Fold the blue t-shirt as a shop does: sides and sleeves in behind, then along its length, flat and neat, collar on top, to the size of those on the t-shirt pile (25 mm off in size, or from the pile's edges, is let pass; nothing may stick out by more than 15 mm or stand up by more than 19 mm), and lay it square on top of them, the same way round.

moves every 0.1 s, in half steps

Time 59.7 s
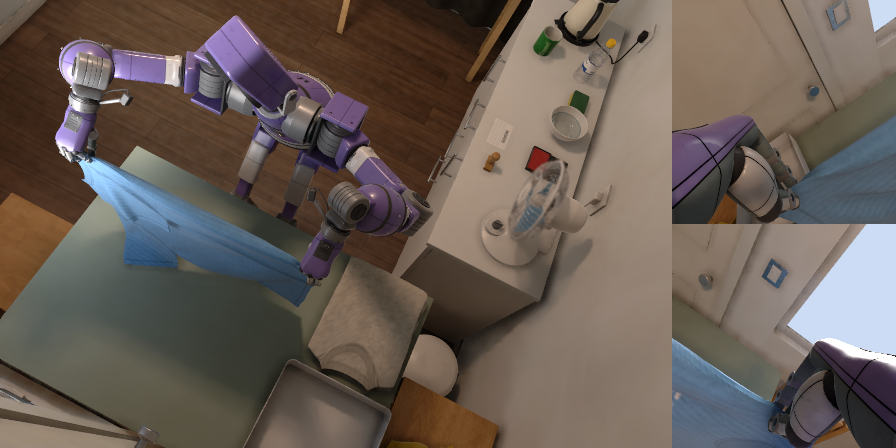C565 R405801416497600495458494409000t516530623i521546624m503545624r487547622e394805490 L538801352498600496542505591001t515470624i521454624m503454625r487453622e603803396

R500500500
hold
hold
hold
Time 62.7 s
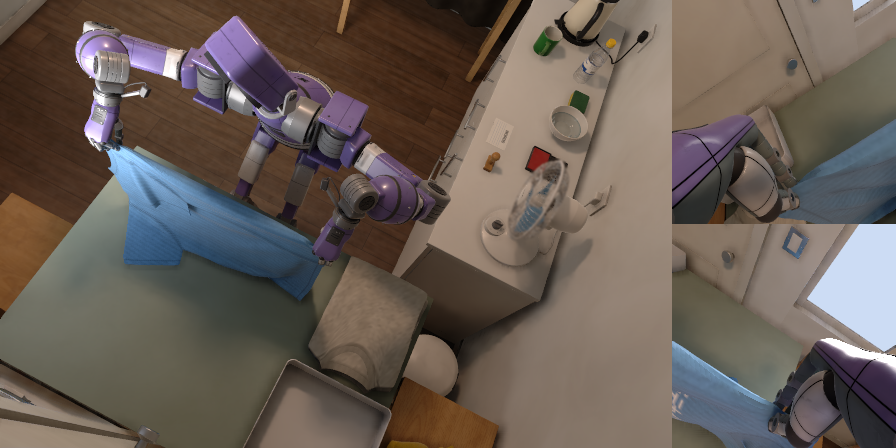C565 R414820436507600503458506410000t516530623i521546624m503545624r487547622e394813512 L548820373498600509542493591001t515470624i521454624m503454625r487453622e619811409

R511526528505500495500 L512526526504500499500
R512526526 L514526526506500500500
R510526525503500497500 L512526524
R512526526503500497500 L512526526506500502500
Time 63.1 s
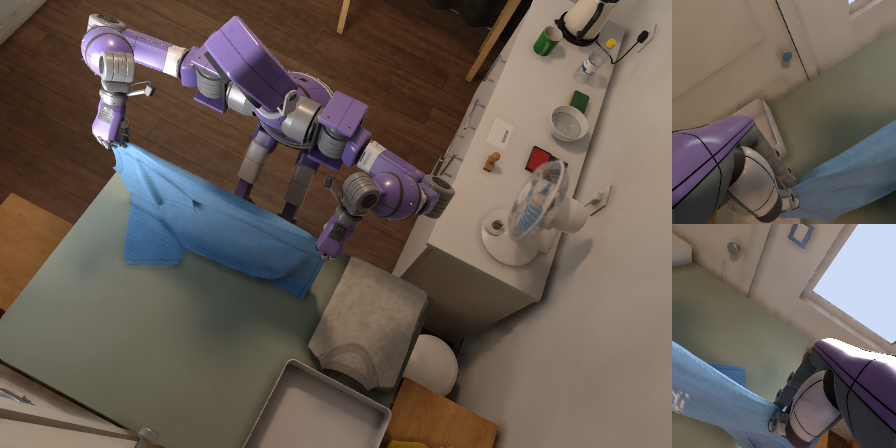C565 R417825442510599505458509410000t516530623i521546624m503545624r487547622e395814519 L550826378498599512542490590001t515470624i521454624m503454625r487453622e623813415

R512526526503500495500 L512526526506500500500
R512526526503500495500 L512526524506500500500
R510526525503500497500 L512526524
R510526525503500497500 L512524524504500499500
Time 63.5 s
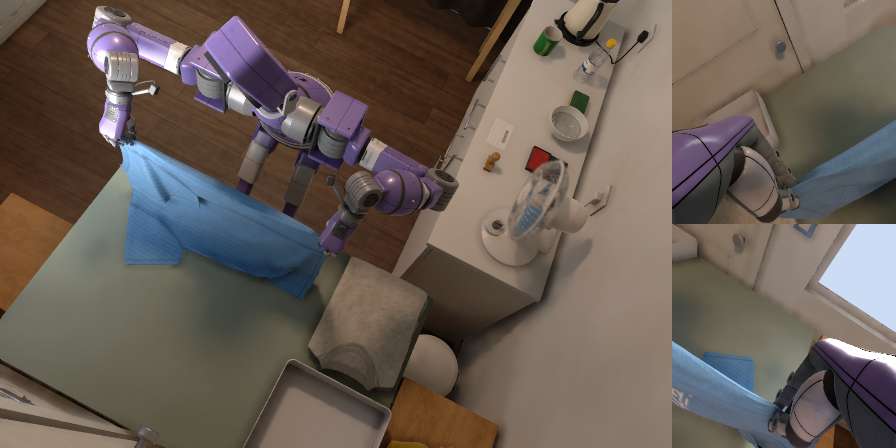C565 R419831447512599508458512410000t516530623i521546624m503545624r487547622e398814527 L553831384498599515542487590001t515470624i521454624m503454625r487453622e627815421

R506516516 L508514517
hold
R500500500
L501500498
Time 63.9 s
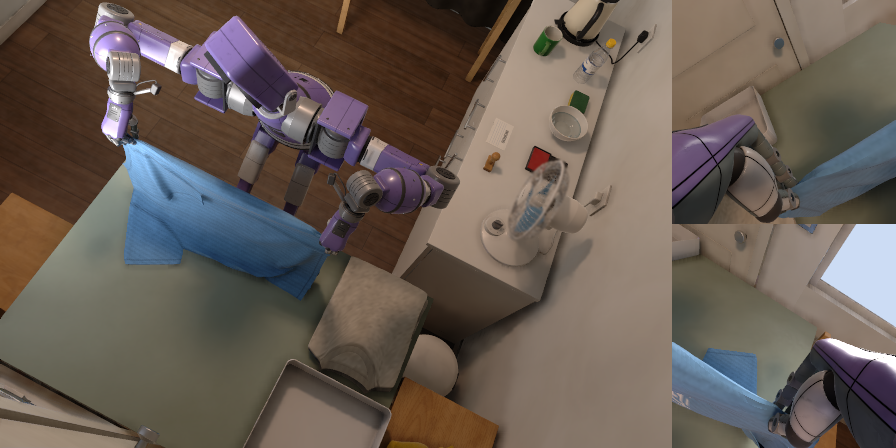C565 R420832449513599508458513410000t516530623i521546624m503545624r487547622e399815530 L553832385498599516542486590001t515470624i521454624m503454625r487453622e628815423

hold
L500500500
hold
hold
